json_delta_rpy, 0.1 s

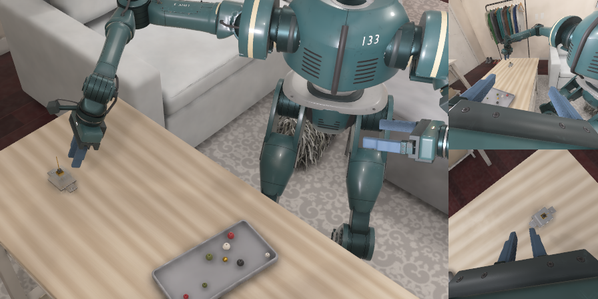R 418 -588 131, 26 -34 -90, -79 -61 1, 26. L 377 102 335, -20 -95 -24, -90 28 -33, 110. Base. Camera 1274 7 1119, -69 -18 -70, -25 97 0

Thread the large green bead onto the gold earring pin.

{"right": {"position": {"x": 7.4, "y": 23.3, "z": -1.4}, "rotation": {"roll": -0.4, "pitch": 0.4, "yaw": 3.4}}}
